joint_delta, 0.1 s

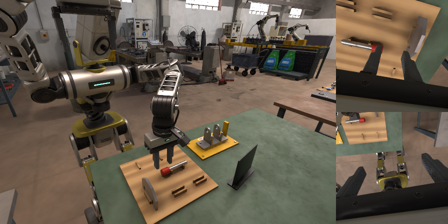R joints 153 10 -120 55 -32 115 -138, 391 -98 491, 0 0 -100, 0 -100 0, 110. L joints 105 5 -112 58 114 -82 41, 542 27 129, 0 0 -100, -13 -99 0, 39. Torso joints 389. Base. Camera 891 -241 534, -70 57 -44, 63 78 2

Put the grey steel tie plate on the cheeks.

R500501500503500498501500 L471412507386501486483500 B500500500
